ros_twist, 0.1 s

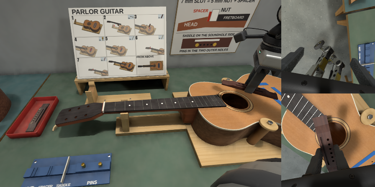R 235 -507 1018, 0 1 -100, 50 -86 -1, 27. L 269 328 1033, 0 -1 -100, 65 -76 1, 110. Base. Head -30 41. Camera 113 -42 1281, 65 -38 -66, -50 -87 0

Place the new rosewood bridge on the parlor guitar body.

right_twist: {linear: {x: -0.066, y: -0.181, z: -0.001}, angular: {x: -0.03, y: -0.04, z: -1.07}}
right_gripper: {position: 0.017}
left_twist: {linear: {x: 0.000, y: 0.000, z: 0.000}, angular: {x: 0.00, y: 0.00, z: 0.00}}
left_gripper: {position: 0.110}
cmd_vel: {linear: {x: 0.000, y: 0.000}, angular: {z: 0.00}}
head: {pan: 0.00, tilt: 0.00}
